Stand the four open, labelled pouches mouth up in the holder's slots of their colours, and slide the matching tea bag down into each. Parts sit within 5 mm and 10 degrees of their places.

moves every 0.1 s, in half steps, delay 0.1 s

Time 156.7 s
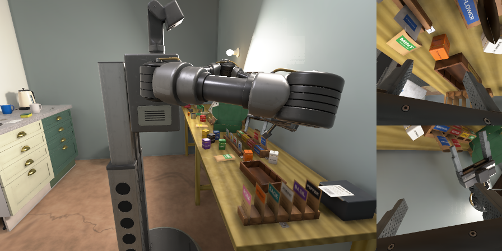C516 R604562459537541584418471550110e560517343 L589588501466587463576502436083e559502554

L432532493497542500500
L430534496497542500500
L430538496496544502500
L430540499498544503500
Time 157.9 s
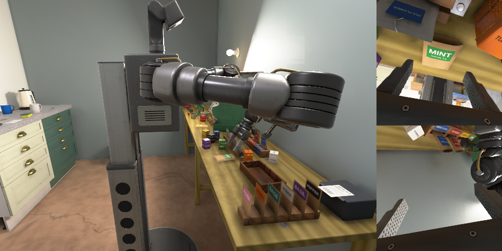C516 R604562459537541584418471550110e560517343 L560608499446584490519500402083e563509543

hold
L501500498
L498506499
L496516499
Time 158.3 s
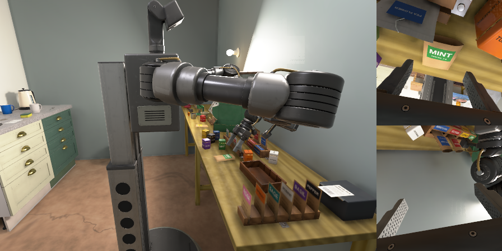C516 R604562460537541584418472550110e560517343 L560608499446584490519500402083e562509543

L490532500
L486548499e500532493
L482554497e499536492
L487548497e497544498
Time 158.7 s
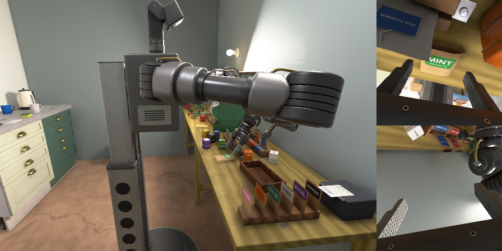C516 R604562460537541584418472550110e560517343 L558615499446584490519500402083e563513542

L490536497e495542504
L493522500498500499500
hold
L499504502
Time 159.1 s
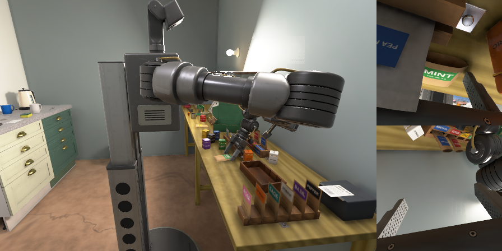C516 R604562460537541584418471550110e560517343 L556621498446584489519500402083e562521542

hold
L500500500500500500482
hold
hold
hold
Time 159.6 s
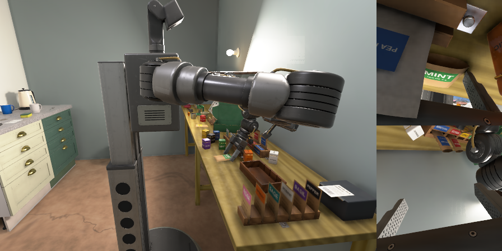C516 R604562459537541584418471550110e560517343 L556621498447584489519499402083e562521542

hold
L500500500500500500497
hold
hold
